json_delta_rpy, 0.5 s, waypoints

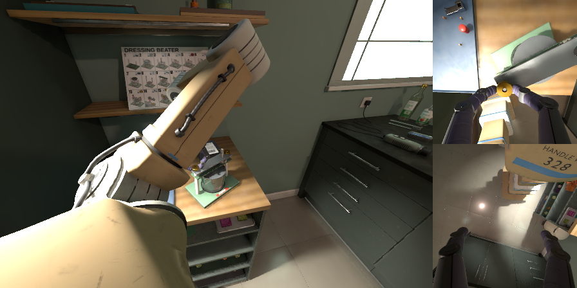R 257 -202 425, 0 0 -100, 0 100 0, 126, tips 0 -74 146, 0 74 147. L 227 543 169, 0 0 -100, 97 -22 0, 25, tips 0 21 146, 0 -21 146. Base. Head 61 31. Camera 62 80 567, 42 75 -52, 87 -49 0

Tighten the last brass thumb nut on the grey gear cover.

{"right": {"position": {"x": -0.1, "y": -0.1, "z": 0.2}, "rotation": {"roll": 0.1, "pitch": -0.1, "yaw": 0.0}, "index": {"index_x": 0.0, "index_y": -0.1, "index_z": 0.0}}, "left": {"position": {"x": 0.3, "y": 0.0, "z": 0.8}, "rotation": {"roll": -0.3, "pitch": -0.3, "yaw": -61.9}, "grip": 0.08, "thumb": {"thumb_x": 0.0, "thumb_y": -7.3, "thumb_z": -2.5}, "index": {"index_x": 0.0, "index_y": 11.7, "index_z": -4.1}}, "base": {"forward": 0.5, "left": -0.3, "turn_left": 0.0}, "head": {"pan": 0.1, "tilt": -0.2}}
